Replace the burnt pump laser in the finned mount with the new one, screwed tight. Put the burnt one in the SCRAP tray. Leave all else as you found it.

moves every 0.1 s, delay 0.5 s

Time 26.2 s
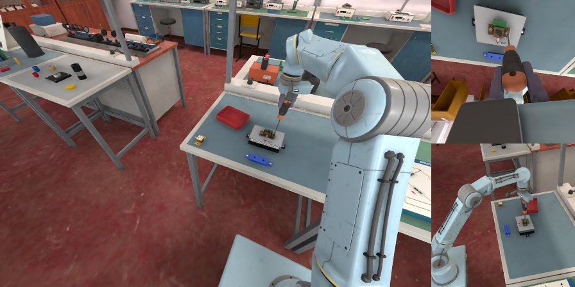C548 R563603383500600497597499476030e562548303

R507501502499555500500
R507500500500554500500
R507500499500552500500
R506500497500552501500
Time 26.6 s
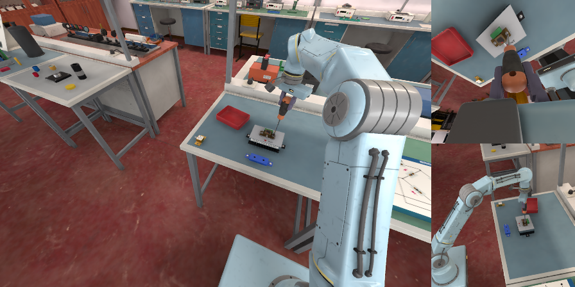C548 R565603386498600498548499412030e560549305

R506500496500552501500
R505500495499552500500
R503500494499553500500
R502500495500545500500
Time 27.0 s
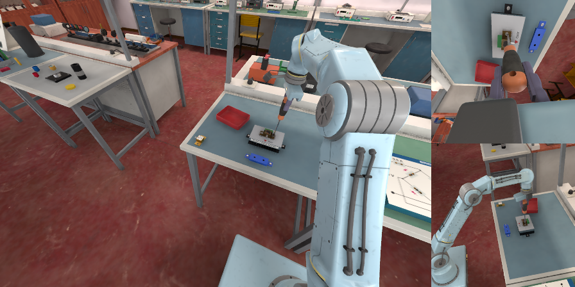C548 R568603386497600500459499409030e557549305

R502499496500526500500
hold
hold
hold
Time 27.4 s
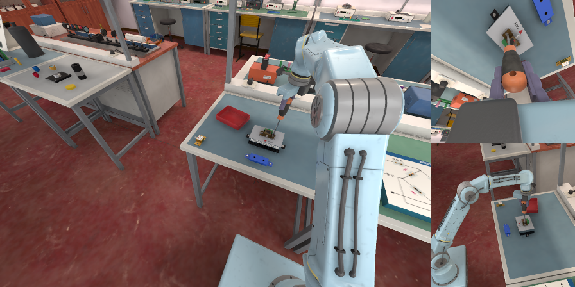C549 R570603383498600502407499464030e553548303

R499505500
R499508501500496500500
R498506503500478500500
R498504505500458500500
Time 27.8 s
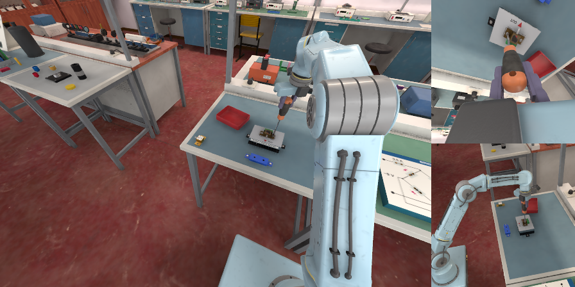C548 R570603383499600502402499478030e551547302

R496504506500449500500
R495504505500447500500
R494503504499446500500
R494504503499446501500
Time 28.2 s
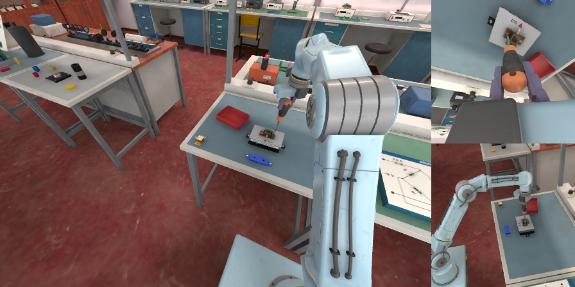C548 R570605384499600503406500465030e552547303

R493503501499444500500
R492503499500444500500
R493503498499444500500
R493503496499444500500
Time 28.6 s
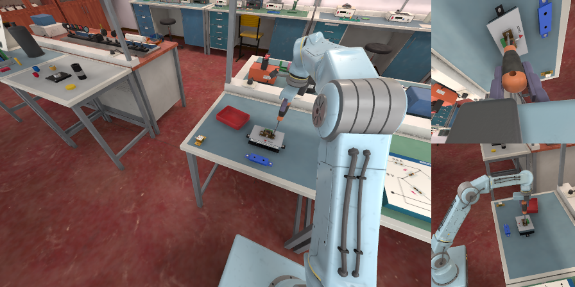C548 R568605386498600501458500409030e556549305

R494503495499444500500
R495503494499445500500
R497503493499444500500
R498503492499445500500
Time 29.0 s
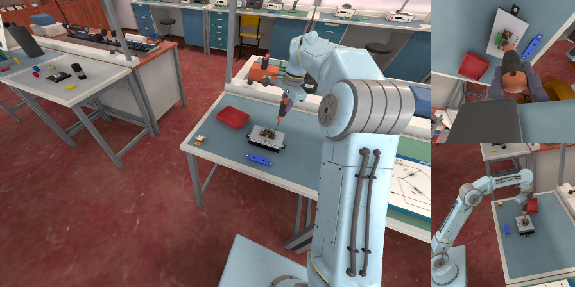C548 R565605386498600499539500408030e559549305

R499503492499444500500
R501503492499445499500
R502503492500444500500e514497493
R504503493499446500500e515498494
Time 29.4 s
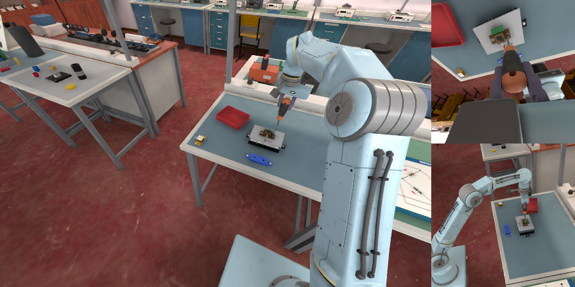C548 R563605384499600498594500467030e563548303

R505503494499446500500
R506503495500447500500
R507503496500447500500
R507503497499447500500
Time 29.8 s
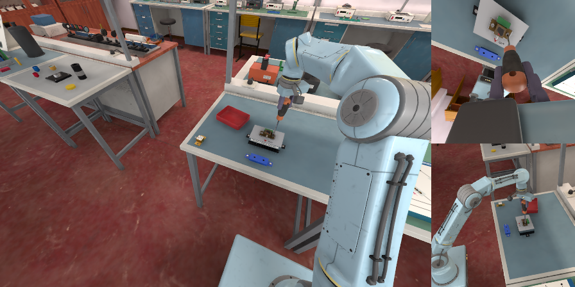C548 R563605381501600499588499547030e567546300

R507503499499449499500
R506501500500457500500
R504497500499476500500
R501494499499501500500
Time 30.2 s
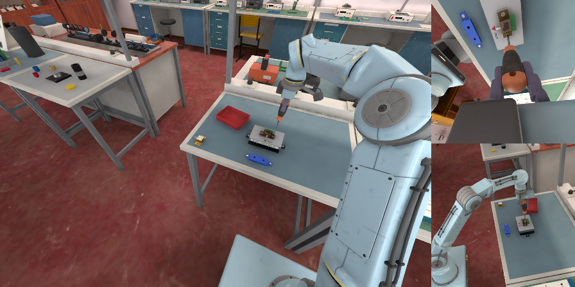C548 R565605379502600500527499596030e572545298

R497496499499527500500
R494498500500544500500
R493500501500550500500
R493499502500551500500
